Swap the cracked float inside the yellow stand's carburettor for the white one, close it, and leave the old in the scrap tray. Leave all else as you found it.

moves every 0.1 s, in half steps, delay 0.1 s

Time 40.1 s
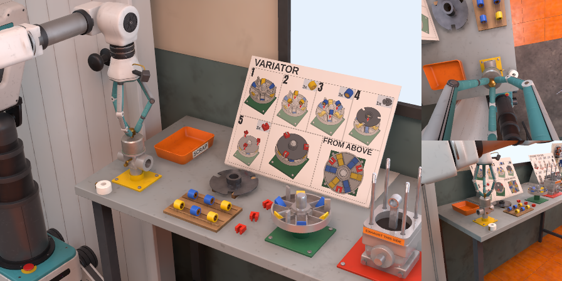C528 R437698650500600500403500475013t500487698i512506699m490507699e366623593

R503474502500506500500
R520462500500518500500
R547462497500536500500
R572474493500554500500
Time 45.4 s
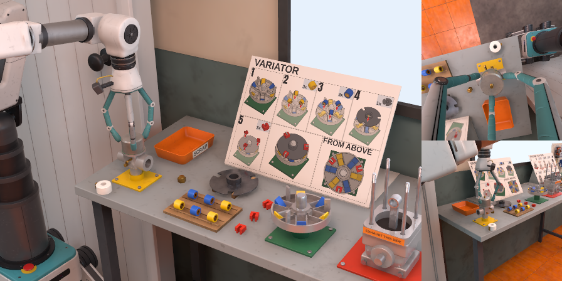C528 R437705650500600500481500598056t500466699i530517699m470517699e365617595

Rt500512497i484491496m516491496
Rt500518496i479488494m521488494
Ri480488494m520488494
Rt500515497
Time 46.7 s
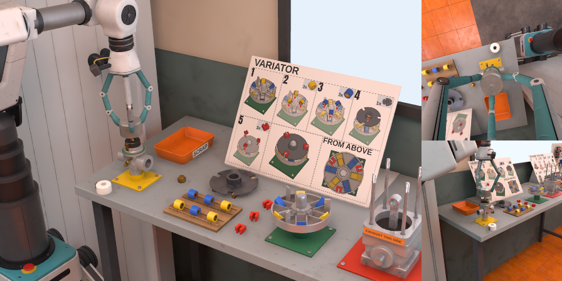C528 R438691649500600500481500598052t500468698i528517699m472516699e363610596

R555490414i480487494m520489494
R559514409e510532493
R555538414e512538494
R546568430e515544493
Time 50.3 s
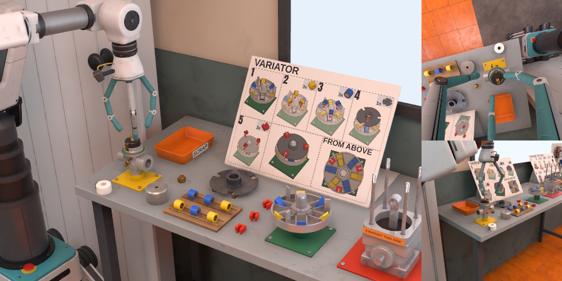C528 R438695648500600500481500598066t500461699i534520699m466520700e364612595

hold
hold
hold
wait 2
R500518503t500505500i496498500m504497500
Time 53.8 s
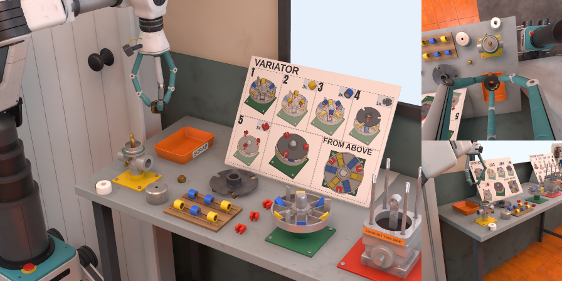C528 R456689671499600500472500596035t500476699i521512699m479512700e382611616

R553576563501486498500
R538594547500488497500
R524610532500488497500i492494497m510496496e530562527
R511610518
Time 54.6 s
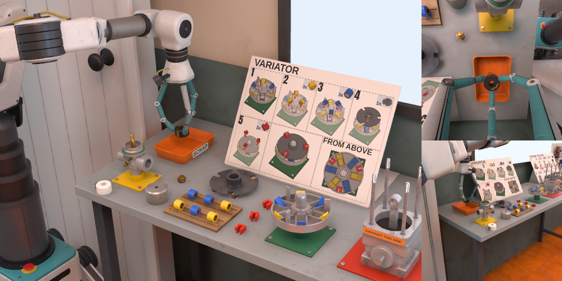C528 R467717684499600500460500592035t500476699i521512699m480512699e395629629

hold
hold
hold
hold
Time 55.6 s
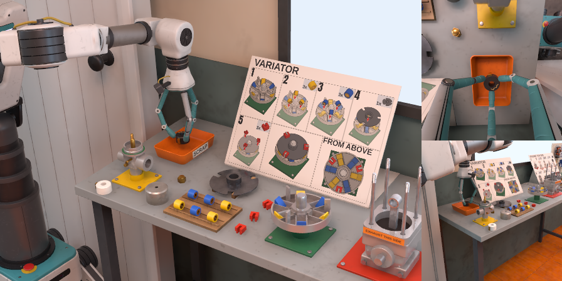C528 R467723685499600500460500592035t500476699i521512699m479512699e396633630

R499532502
R499518502
hold
hold
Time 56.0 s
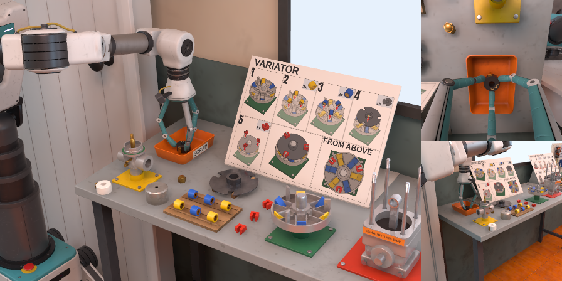C528 R467728685499600500460500592035t500476699i521512699m479512699e396634630

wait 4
R497500500
Ri492494498
hold
hold
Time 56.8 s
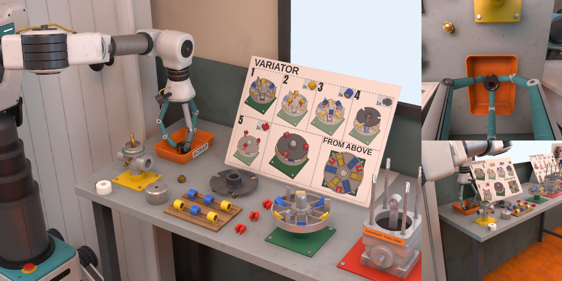C528 R467728685500600500460500592035t500476699i521512699m479512699e396634630

Rt500508497i489493497m511494497
Rt500509497i488492496m513494496
Rt500507498i490494497m510495497
Rt500502500i497498499m503498499
Rt500499500i501500500m499500500
R499498502t500498500i501501500m499501500
R499494502t500498500i502501500m498501500
R499478502t500498500i502501500m498501500
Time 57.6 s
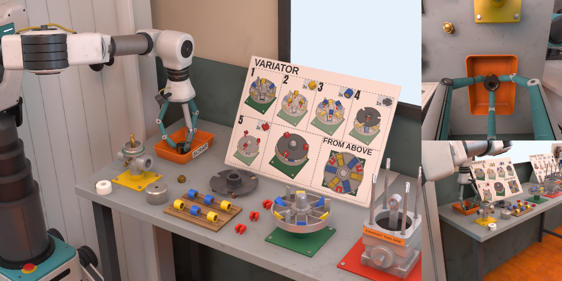C528 R467729685500600500460500592039t500474699i522513699m478513699e396634630

R499456502t500497500i502501500m498501500
R497424500500506500500i502501500m498501500
R492398497500514500500e487444493
R483378485500524500500e477430481
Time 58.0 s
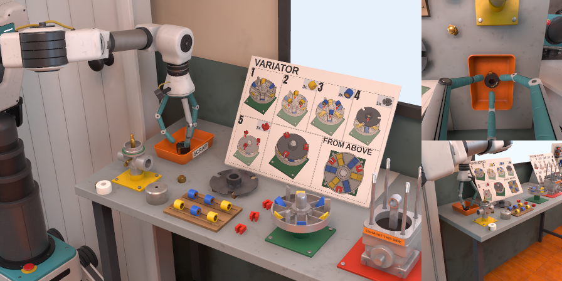C528 R467721685500600500461500592044t500471699i525514699m475514699e395629629

R472370474500532500500t500499501e467418471
R455376457500538500500
R438390443500542500500
R422412426500546500500
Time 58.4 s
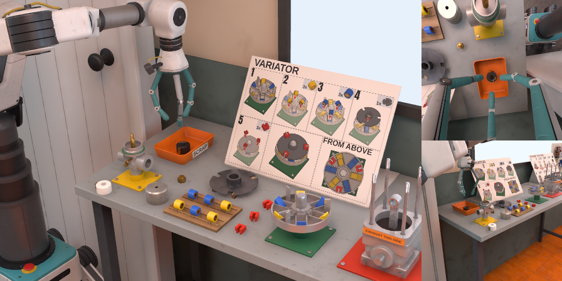C528 R462701680500600500478500598046t500470700i525515699m475515699e388616622

R409432414500548500500e417442410
R401456406499552502500e408452406
R396474402500552503500e402462407
R395494399500554503500e399478407
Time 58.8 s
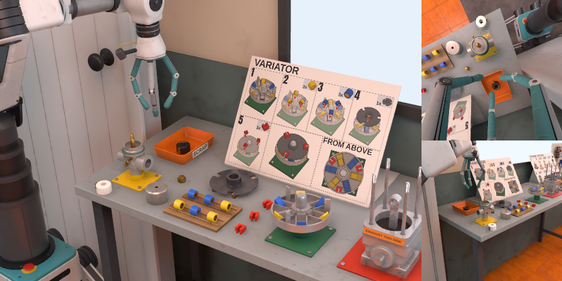C528 R448691666501600500505500600046t500470700i525515699m475515699e374607607

R395510399500554503500e393484410
R397528403499554502500
R403548410499552502500
R416572422499548502500i500500501
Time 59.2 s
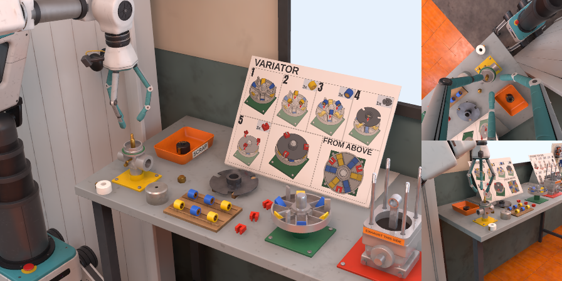C528 R431693649501600500535500594046t500470700i525515699m475515699e356606593

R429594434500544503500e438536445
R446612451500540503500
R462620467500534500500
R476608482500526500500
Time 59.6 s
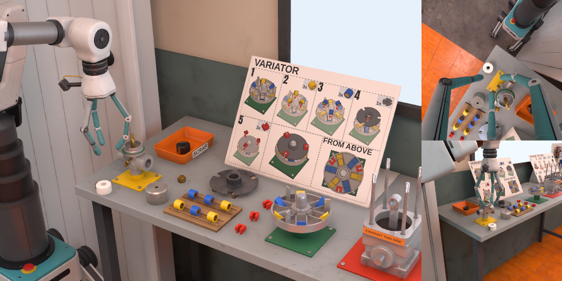C528 R420708638500600500557500582046t500470700i525515700m475515699e349612585

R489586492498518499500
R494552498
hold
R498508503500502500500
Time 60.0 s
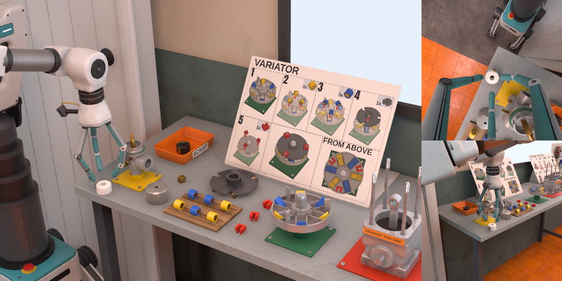C528 R418722636500600500565500576046t500470700i525515700m475515699e349618583

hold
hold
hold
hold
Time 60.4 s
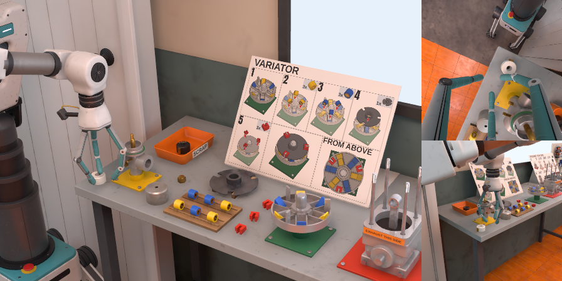C528 R418722636500600500565500576046t500470700i525515700m475515699e349619583

hold
hold
R500496503
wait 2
R495500516500508500500t500498500i502501500m498501501
R487502532500516500500e510494507
R477506555500532500500m498501500
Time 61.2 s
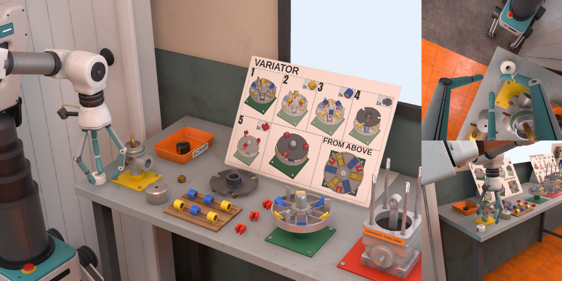C528 R417723638500600500568500573049t500469700i526515700m473515700e350618584

R471510568500544500500
R471516563500542500500
R476524550500532500500
R486528529500520500500
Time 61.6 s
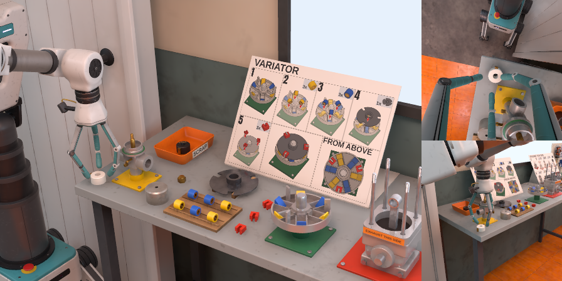C528 R413725648500600500582500557050t500468700i527516700m473516699e354618586

R493530517
R497522508
hold
hold
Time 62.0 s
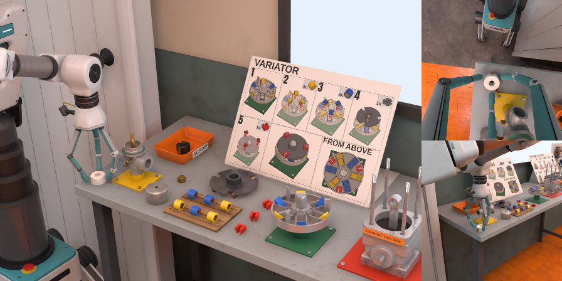C528 R412729649500600500585500553050t500468700i527516700m473516699e356620586

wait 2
Rt500506500i495497500m505497500
Rm509495500
Rt500506500i495497500m504498500
Rt500506500i495497500m504498500
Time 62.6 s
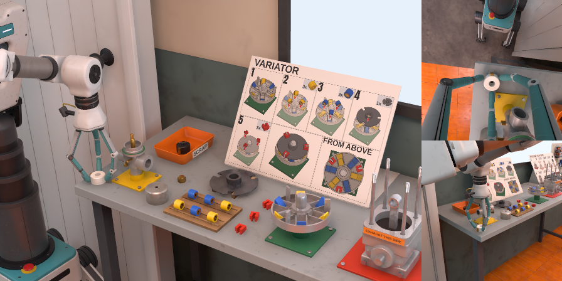C528 R412729649500600500585500553040t500473700i523513700m477513699e356621586

Rt500504499i495497499m504498499
Rt500507497i490494496m509494497
Rt500509497i487492495m512493496
Ri488493496
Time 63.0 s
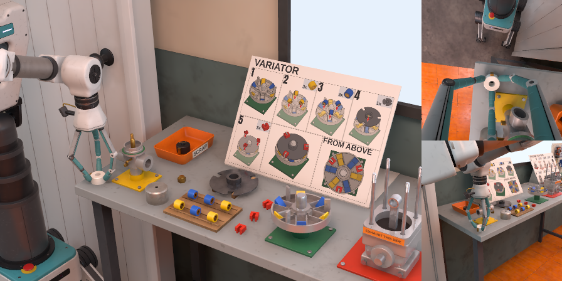C528 R412729649500600500585500553034t500477699i520512699m480511699e356621586

R500488503500496500500i489493497
R500470503500492500500t500506498i492494497m509495497
R503442502500476500500
R505412504499450502500i491494497e479452505
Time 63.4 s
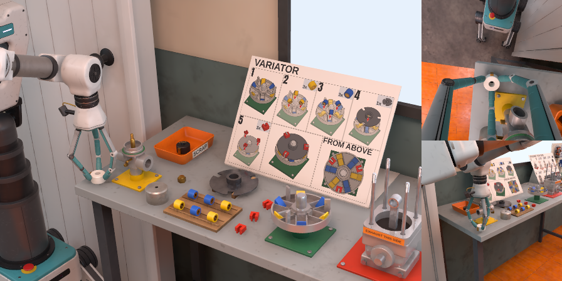C528 R412727649500600500583499556034t500476699i520512699m480511699e354619586

R509394504499426502500m509496498e477442508
R515388503499410502500
R522392504500402500500
R532400504500398500500
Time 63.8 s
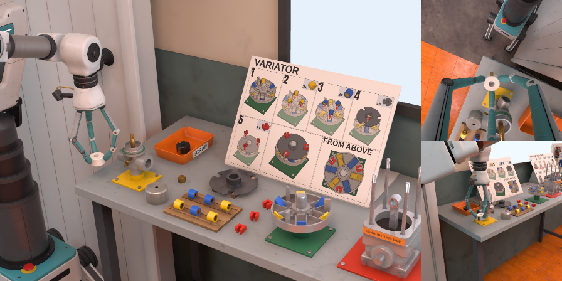C528 R414711649500600500555500583034t500476699i521512699m480512699e352610588

R544410505500400500500t500508498i489493496m511494496e507488510
R558422505500402500500t500510498i487493496m512493496e523494516
R570440506500408500500i486492496m513493496e536502521
R582458506500414500500e548512525
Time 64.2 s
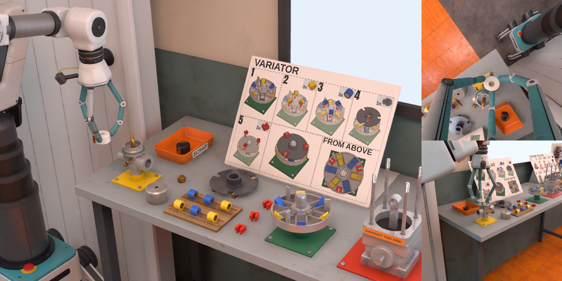C528 R421697649500600500503500600034t500477699i520512699m480511699e354609590

R582476506500426500500
R578488505498442499500
R560494506498460499500
R536496504498478499500t500506499i491494498m508495498
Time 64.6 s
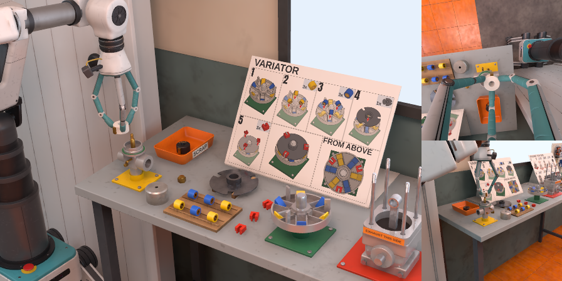C528 R433693650500600501467499594033t500477699i520512699m481512699e361611594

hold
Ri490494497
hold
hold
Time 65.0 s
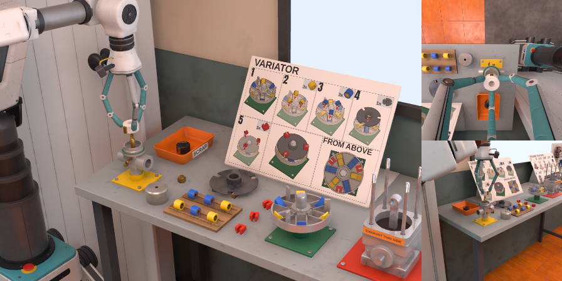C528 R437693650500600500458500591034t500476699i520512700m480511699e364612595

R499510502500498500500
R499520504
R499530504
R499534504
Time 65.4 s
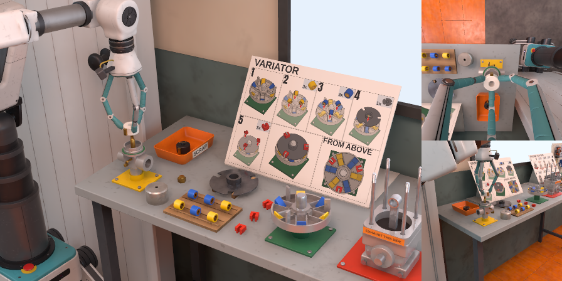C528 R437695650500600500457500590034t500476699i520512699m480511699e364614595

R499536504
R499536502
R499530502e502514494
R500526503e501508496
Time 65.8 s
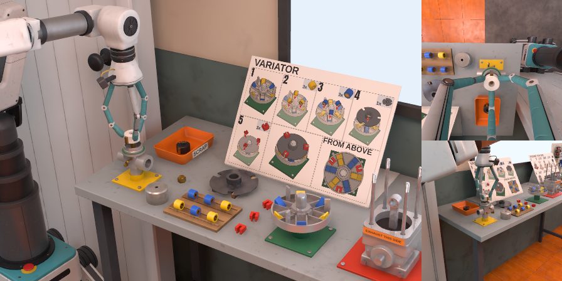C528 R437701650500600500457500590034t500476699i520512699m480511699e365617594

R500520503
R500518503
hold
hold
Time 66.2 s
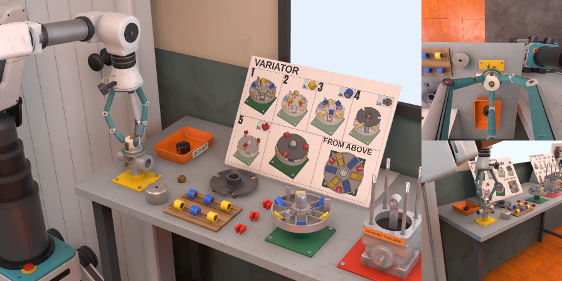C528 R437705650500600500457500590034t500476699i520512699m480511699e366618594

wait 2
Rt500505499i493496498m507496498
Rt500502499i498499499m502499499
Rt500499500i501500500m499500500
R500494503t500499500i501500500m499501500
R500480503t500498500i501501500m499501500
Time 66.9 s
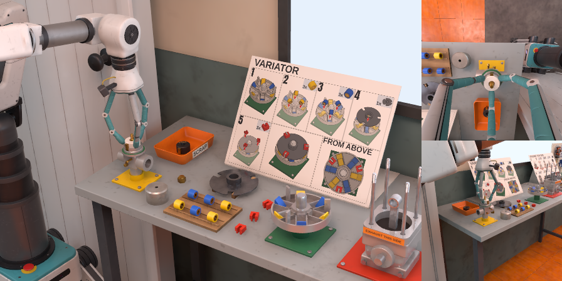C528 R437705650500600500457500590037t500475699i522512700m479512699e366618594

R500462503500498500500t500498500i502501500m498501500
R502450501500494500500t500495500i505503500m495503500
R505448494500488500500t500490500i509505500m490506500
R518458471500472500500t500487500i512507500m488507500
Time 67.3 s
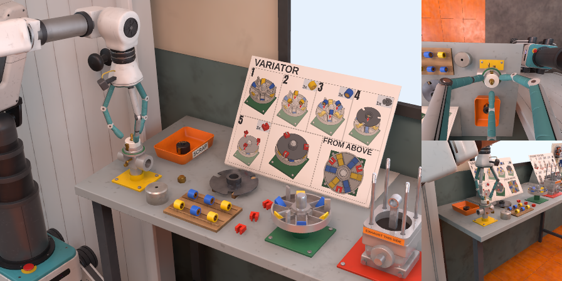C528 R438699650500600500455500589051t500468699i527516700m473516699e365615595

R532474449500452500500e496508492
R545492431500432500500
R548504424498416499500i501501500
R547518425498408499500
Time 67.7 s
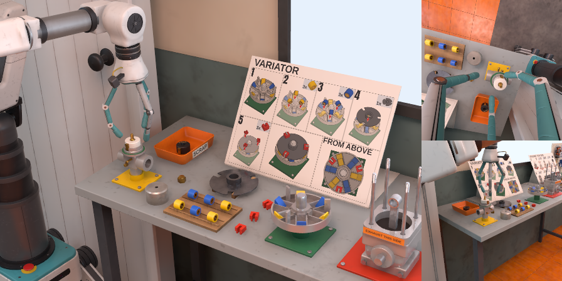C528 R444696640500600500429499570069t500459699i536521700m465520699e365618593

R543532430498404499500e509546491
R539548439498402499500e510552493
R532562449498402499500e512554494
R525578462498404499500e512562494
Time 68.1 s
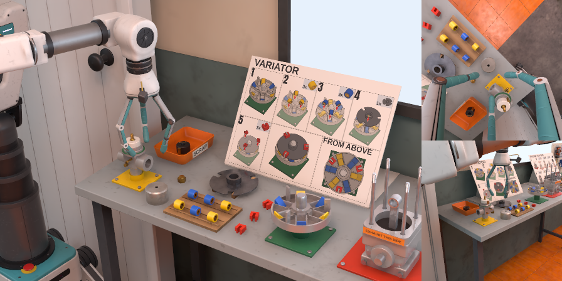C528 R450701630500600500405500530069t500459699i536521700m465520699e366624592

R518586471498410499500e509562494
R512582484500426500500e504552495
R505568494500446500500
R501544498501468498500
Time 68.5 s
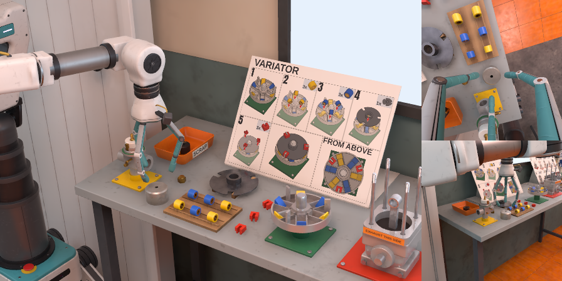C528 R453716625499600500402499480069t500459699i536521700m465520699e368634591

hold
hold
hold
hold
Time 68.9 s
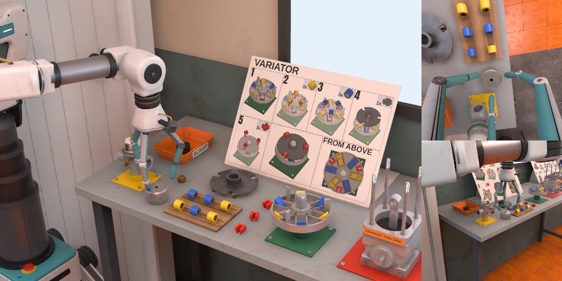C528 R453719625500600501404500473069t500459699i536521700m465520699e367636591

hold
R500498503
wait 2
R500518503t500501500i499499500
R499536502
R498548503
R499544502
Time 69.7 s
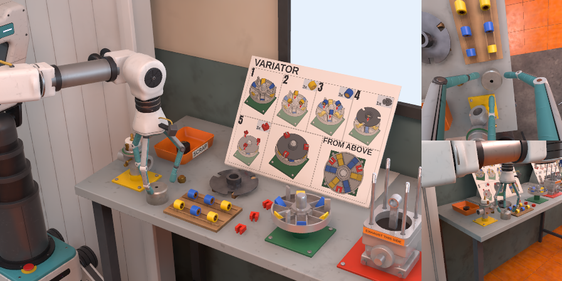C528 R453724625500600501404500473068t500460699i535520700m465520699e367639591

R498530503
hold
hold
R500500503
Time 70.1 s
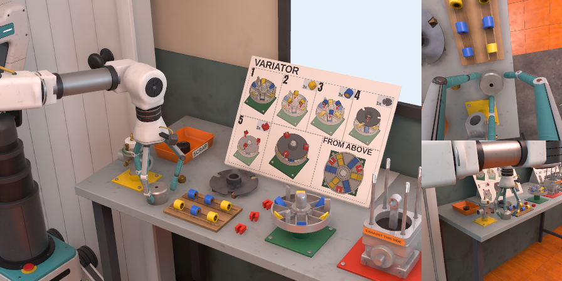C528 R453728625500600501404500473068t500460699i535520700m465520699e368641591

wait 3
Rt500503500i497499500m502499500
Rt500508500i493496500m507496500
Rt500501500i498499500m502499500
Rt500506499i492495498m508496499
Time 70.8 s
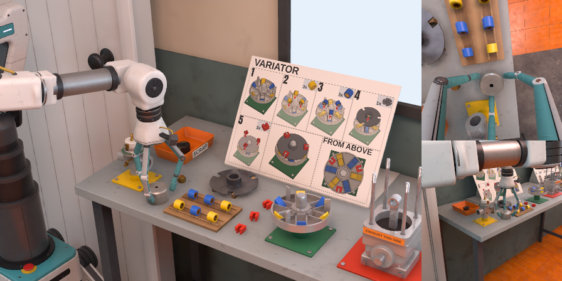C528 R453728625500600501404500473058t500465699i530518700m469518699e368641591

Rt500512498i485491496m515492497
Rt500518496i478487494m521488494
R499496502
R499480502
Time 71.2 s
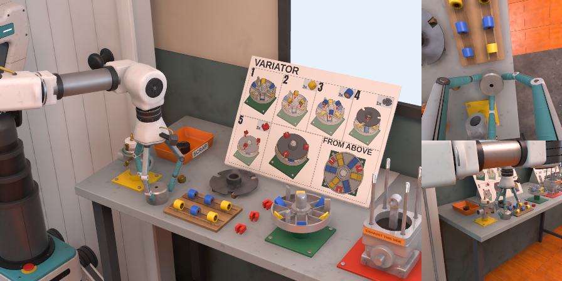C528 R453728625500600501404500473052t500468699i528516699m472517699e368641591

R498456503m519488495
R498422506e499458502
R495394511e496444502
R491378519e492432504
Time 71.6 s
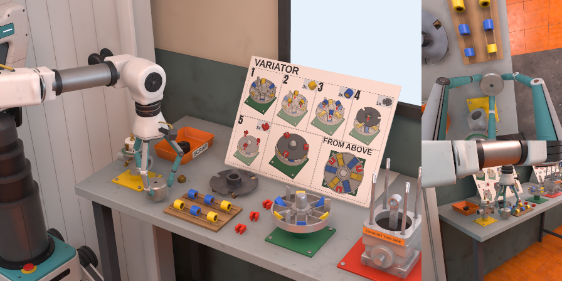C528 R452721625500600501404500473052t500468699i528517699m472517699e367636591

R484376528
R477388538
R472404546499500502500
R467422555
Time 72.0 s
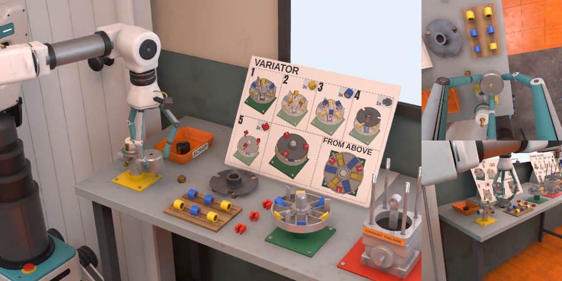C528 R451704628501600500404501473052t500468699i528517699m472517699e366628591

R460438565e495464506
R454456578e492466504
R449472584
R451484581
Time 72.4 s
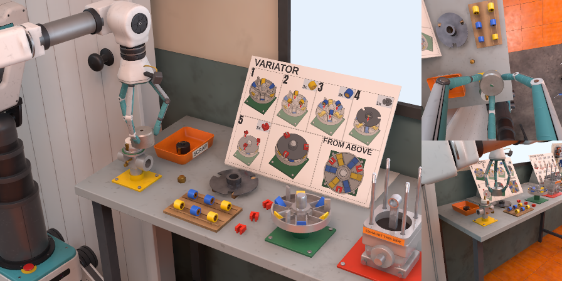C528 R444692639500600500404500474052t500468699i528517699m472517699e364620593

R459492569
R472496546
hold
hold
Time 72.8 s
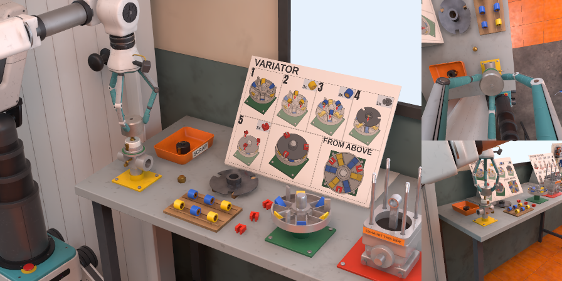C528 R437691649500600500404500474052t500468699i528517699m472517699e365619593

R499498504
hold
hold
R500512503
R500526503
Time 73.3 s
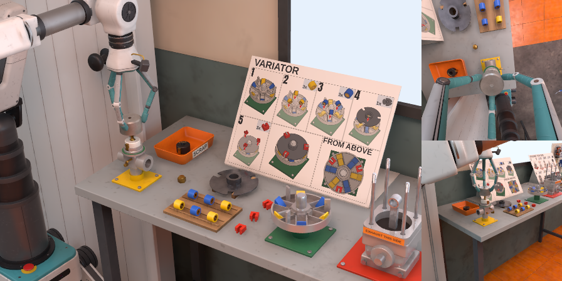C528 R437691650500600500404500474052t500468699i528517699m472517699e365619593

R500540503
R500544503e500522493
R499542504e501516496
R498536503e499516494
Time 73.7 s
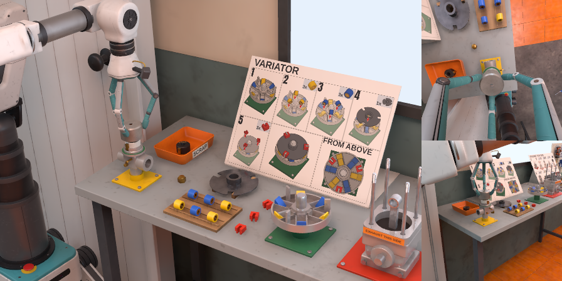C528 R437698650500600500404500473052t500468699i528516699m472517699e366622593

R498530503m520489495
R500526503
R500522503
R500520503
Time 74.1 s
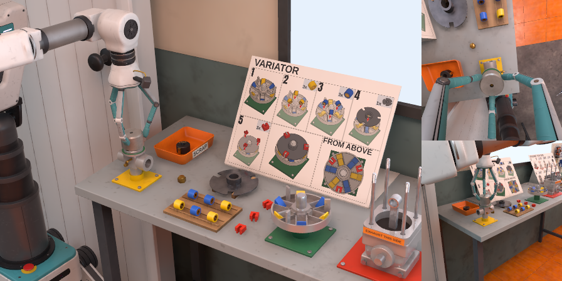C528 R437702650500600500404500474052t500468699i528517699m472517699e366624592

hold
hold
hold
Rt500511498i485490496m515491496
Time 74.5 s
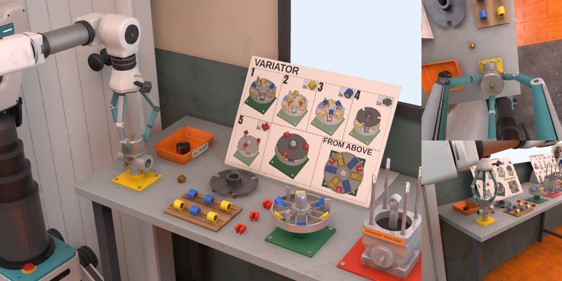C528 R437705650500600500404500474054t500467699i529517699m472517699e366626592

Rt500504499i495497499m505497499
Rt500499500i501500500m499500500
R499496502t500499500i501501500m499501500
R500480503t500499500i501501500m499501500
R500460503t500498500i502501500m498501500
R505440504498504499500t500497500i502501500m497501500
R513432502498508499500m498501500
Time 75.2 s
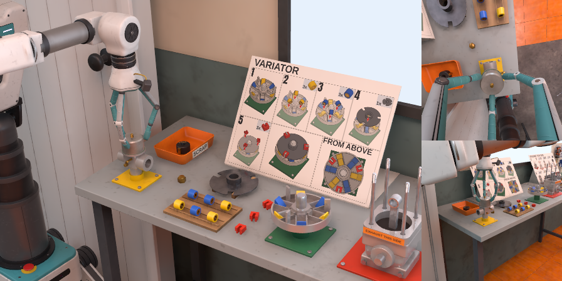C528 R437702650500600500404500474059t500465699i531518699m469519699e366623593

R541442498500516500500t500498500i502501500m498501500e518470526
R573462491500522500500t500498501
R598482487500530500500m499500501
R608502487500536500500i501500501
